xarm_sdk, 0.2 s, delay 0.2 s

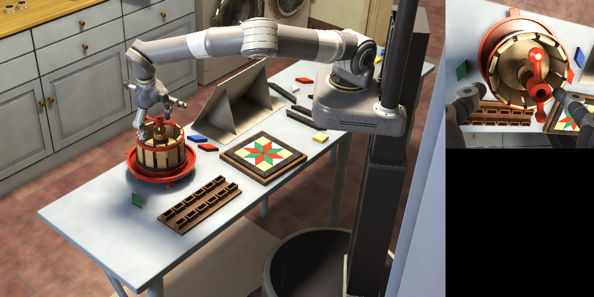R 681 131 996, -6 -13 -99, -41 -90 14, 103, tips 0 -64 176, 30 124 157, 0 62 178, -30 122 159. Base. Camera 155 1807 2147, 14 -80 -58, -98 -18 1
arm.set_servo_cartesian([680.5, 130.9, 996.0, 171.8, 0.2, -24.4])
arm.set_gripper_position(573)
arm.move_thumb(0.0, -63.8, 176.1)
arm.move_index(30.3, 124.2, 157.1)
arm.move_middle(0.0, 62.2, 178.0)
arm.move_ring(-30.3, 122.2, 159.3)
base.move(0.0, 0.0, 0.0)

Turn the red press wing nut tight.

arm.set_servo_cartesian([662.9, 172.9, 995.9, 171.9, 0.1, -19.5])
arm.set_gripper_position(581)
arm.move_thumb(0.0, -65.0, 176.0)
arm.move_index(30.3, 124.3, 157.0)
arm.move_middle(0.0, 62.8, 178.0)
arm.move_ring(-30.3, 125.7, 155.8)
